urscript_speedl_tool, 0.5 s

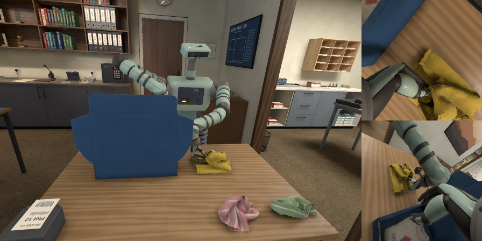R -31 364 915, 1 100 0, 67 -1 -74, 32, tips 13 17 104, 18 62 105, 4 62 105. L 152 515 822, 81 57 11, 57 -82 7, 1, tips 11 -28 106, 16 -40 105, 3 -42 105. Base. Camera 566, 2 35 94, 100 -5 0

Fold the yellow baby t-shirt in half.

speedl(in_tool([0.000, 0.000, 0.000, 0.00, 0.00, 0.00]), a=5) # right
rq_move(153) # right
set_thumb([0.000, 0.000, 0.000]) # right
set_index([0.000, 0.000, 0.000]) # right
set_middle([0.000, 0.000, 0.000]) # right
speedl(in_tool([0.000, 0.000, 0.000, 0.00, 0.00, 0.00]), a=5) # left
rq_move(165) # left
set_thumb([-0.002, 0.034, 0.004]) # left
set_index([0.003, -0.037, 0.001]) # left
set_middle([-0.001, -0.027, 0.000]) # left
set_base([0.000, 0.000, 0.000])
